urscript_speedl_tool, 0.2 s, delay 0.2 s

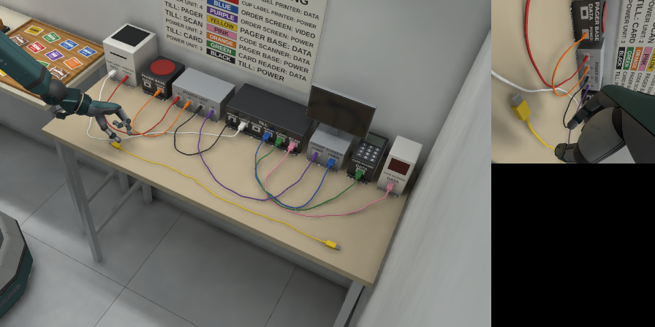R -305 1115 1110, 55 69 -47, 65 0 76, 15, tips 15 26 124, 15 68 126, 6 44 74. Base. Camera 2039, 5 74 67, 100 -6 0

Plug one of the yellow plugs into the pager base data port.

speedl(in_tool([0.000, 0.000, 0.000, 0.00, 0.00, 0.00]), a=5)
rq_move(216)
set_thumb([0.000, 0.000, 0.000])
set_index([0.000, 0.000, 0.000])
set_middle([0.000, 0.000, 0.000])
set_base([-0.060, 0.000, 0.00])
